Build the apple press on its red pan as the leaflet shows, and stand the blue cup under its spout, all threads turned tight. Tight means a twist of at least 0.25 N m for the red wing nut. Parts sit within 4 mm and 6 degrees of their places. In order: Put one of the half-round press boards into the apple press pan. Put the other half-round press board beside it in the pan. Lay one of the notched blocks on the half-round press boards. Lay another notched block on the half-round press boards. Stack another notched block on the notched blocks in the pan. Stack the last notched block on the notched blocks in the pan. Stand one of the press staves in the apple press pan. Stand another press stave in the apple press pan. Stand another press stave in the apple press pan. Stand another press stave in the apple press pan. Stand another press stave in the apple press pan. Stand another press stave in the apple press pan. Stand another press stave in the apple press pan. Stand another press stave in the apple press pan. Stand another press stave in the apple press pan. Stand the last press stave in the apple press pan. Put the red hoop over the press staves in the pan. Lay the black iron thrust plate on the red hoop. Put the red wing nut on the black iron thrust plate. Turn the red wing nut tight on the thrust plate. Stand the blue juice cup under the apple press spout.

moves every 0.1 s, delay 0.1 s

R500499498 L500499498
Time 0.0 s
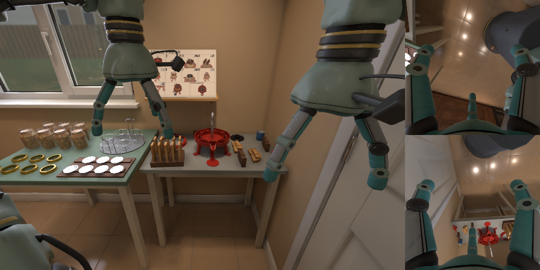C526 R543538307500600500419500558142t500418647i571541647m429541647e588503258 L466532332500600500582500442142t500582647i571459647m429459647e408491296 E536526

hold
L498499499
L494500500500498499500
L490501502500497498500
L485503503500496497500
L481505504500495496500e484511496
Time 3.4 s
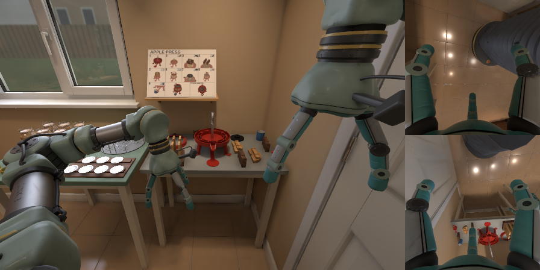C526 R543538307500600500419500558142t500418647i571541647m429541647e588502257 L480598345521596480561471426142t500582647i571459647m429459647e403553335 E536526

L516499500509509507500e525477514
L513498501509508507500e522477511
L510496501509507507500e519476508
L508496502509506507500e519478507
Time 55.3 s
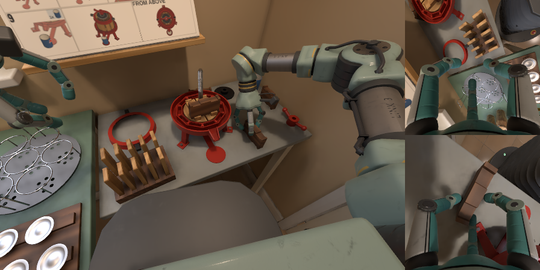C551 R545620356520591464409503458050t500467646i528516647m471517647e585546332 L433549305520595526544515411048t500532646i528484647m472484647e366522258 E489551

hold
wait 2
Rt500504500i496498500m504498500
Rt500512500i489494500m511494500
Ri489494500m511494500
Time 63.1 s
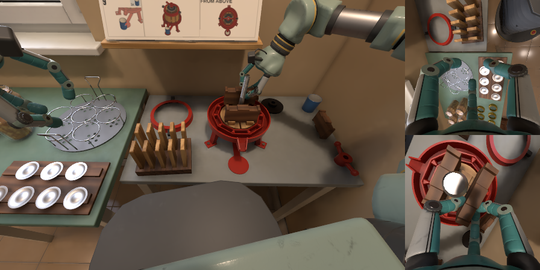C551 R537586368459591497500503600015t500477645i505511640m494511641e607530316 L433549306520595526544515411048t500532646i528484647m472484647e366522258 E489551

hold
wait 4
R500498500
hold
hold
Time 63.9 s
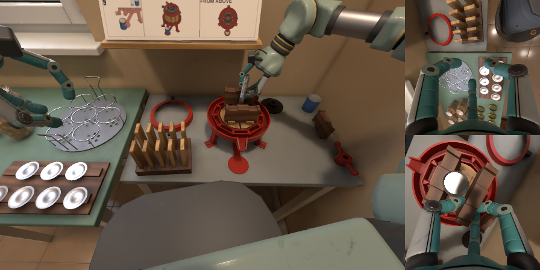C551 R537586369459591497500503600015t500477645i505511640m494511641e607530316 L433549306520595526544515411048t500532646i528484647m472484647e366522258 E489551

hold
hold
R500504497500498501500
R500510497500497502500
R501513497
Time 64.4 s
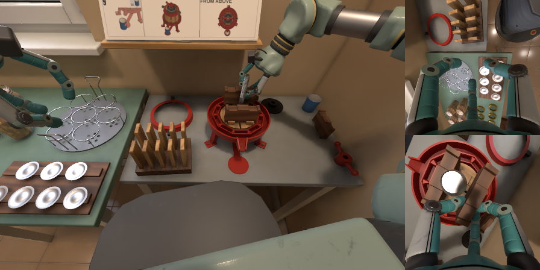C551 R537587368459591497499503600015t500477645i505511640m494511641e607531316 L433549306520595526544515411048t500532646i528484647m472484647e366522258 E489551

R501511498
R501510498
R500508499
R500505499
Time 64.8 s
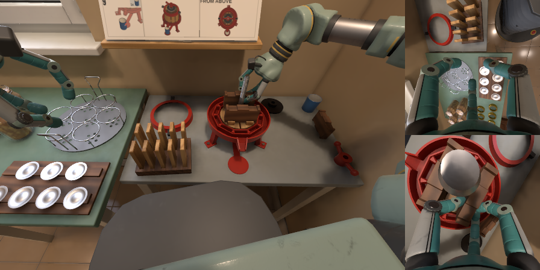C551 R537592368457590496497503600015t500477645i505511640m494511641e608533317 L433549306520595526544515411048t500532646i528484647m472484647e366522258 E489551

R500502499
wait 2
Rt500517492i488489491m512489491
Rt500499500i499500500m501500500
Rt500499500i501501500m499501500
Rt500498500i502501500m498501500
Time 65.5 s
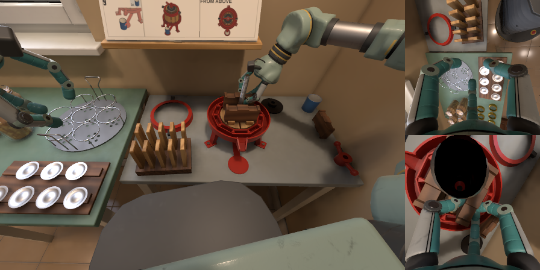C551 R537592368457590496497503600018t500475646i505512641m493511642e608533317 L433549306520595526544515411048t500532646i528484647m472484647e366522259 E489551

Rt500497500i503501500m497501500
Rt500492500i512504502m489504502
Rt500491500i517506504m484505504
Rt500495500i517503504m485503504
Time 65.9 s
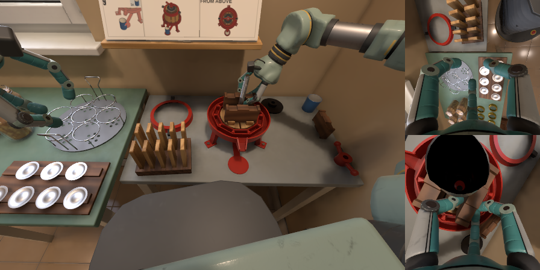C551 R537593368457590496497503600030t500470646i512514642m487514643e608534317 L433549306520595526544515411048t500532646i528484647m472484647e366522258 E489551

Rt500500501i511501503m489501503
Ri506500502
R501493500i503500501
R503482501i502500501m498500501
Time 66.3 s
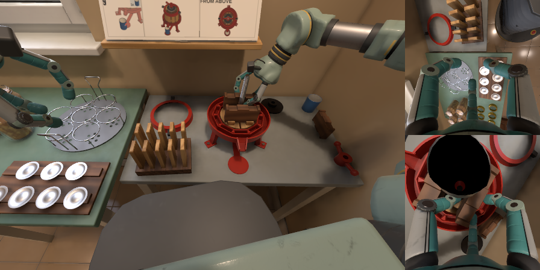C551 R537593368457590496497503600047t500468647i527516646m473516646e608533317 L433549306520595526544515411048t500532646i528484647m472484647e366522259 E489551

R511472502499502500500m498500500
R522468503498506500500
R536468502494513499500
R547469502489523499500
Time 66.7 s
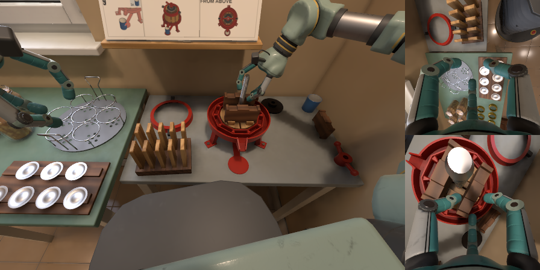C551 R542585369457590496501505600049t500468647i528516647m472516646e610530314 L433549306520595526544515411048t500532646i528484647m472484647e366522258 E489551

R549472502484531498500e510488487
R544479503481537498500e506489491
R534486503480539497500
R525493504480540497500
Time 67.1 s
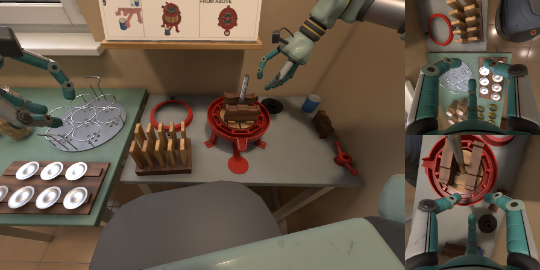C551 R557577370457590495535522591049t500468647i528516647m472516646e613527310 L433549306519595526544515411048t500532646i528484647m472484647e366522259 E489551

R518497504480541496500
R512500505480541496500
R508503507481541496500
R504505508482541496500
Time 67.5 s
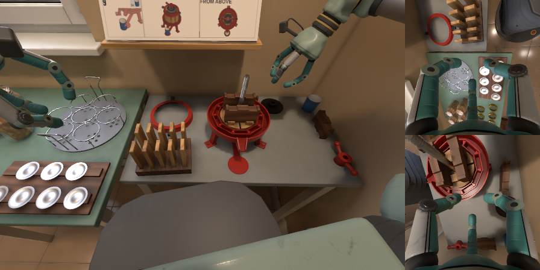C551 R563576373459591494576538552049t500468647i528516647m472516646e613526310 L433549306519595526544515411048t500532646i528484647m472484647e366522259 E489551

R500506510482541496500
R497507511483541495500
R494508512483542495500e485498513
R493510513484542495500e484498513
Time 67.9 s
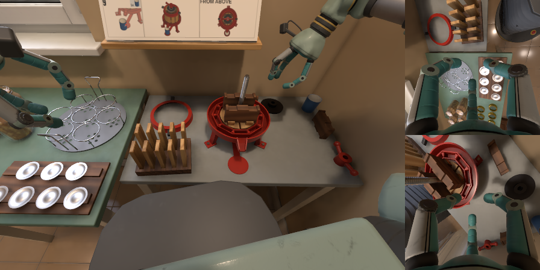C551 R563579376460592494591540510049t500468647i528516647m472516646e610526313 L433549306519595526544515411048t500532646i528484647m472484647e366522259 E489551

R491511514485543495500
R490512515486543496500
R488513516486543496500
R487514517487543496500
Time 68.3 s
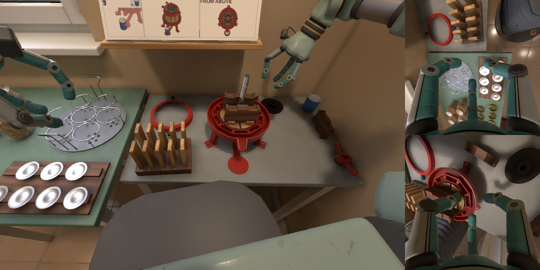C551 R560583382463593497582531453049t500468647i528516647m472516646e605526317 L433549306519595526544515411048t500532646i528484647m472484647e366522258 E489551

R487516518487544496500
R487518518489544496500
R488521518489544497500
R489524518490544497500
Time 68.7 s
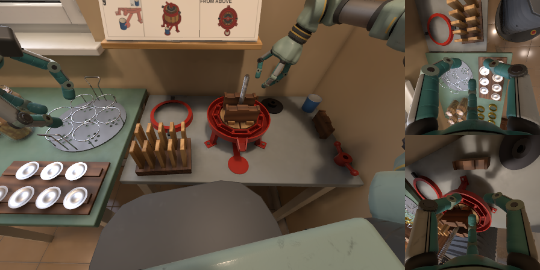C551 R557589388467594500555520419049t500468647i528516647m472516646e600528321 L433549306519595526544515411048t500532646i528484647m472484647e366522258 E489551

R491529518491545498500
R493535519492545498500
R496541517493542499500
R499544515493536499500e483521513
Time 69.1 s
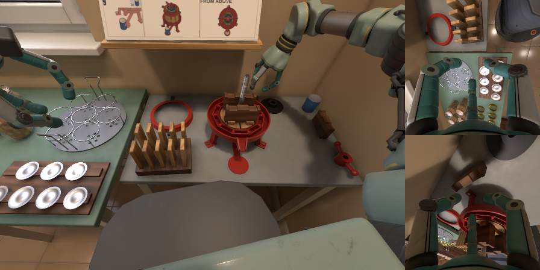C551 R554599394471595506508509401049t500468647i528516647m472516646e595533325 L433549306519595526544515411048t500532646i528484647m472484647e366522258 E489551

R501537510495527500500
R501523505
hold
hold
